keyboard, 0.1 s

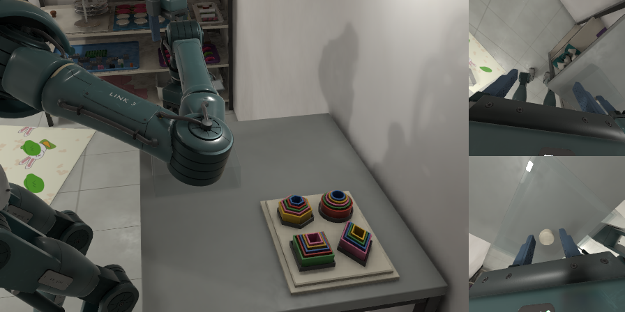R -93 525 832, 1 100 1, -53 1 -85, 48. L -161 424 1079, 0 100 0, 65 0 -76, 110. Base. Camera 612, 0 58 81, 100 0 0

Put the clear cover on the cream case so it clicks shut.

R> f2 x40
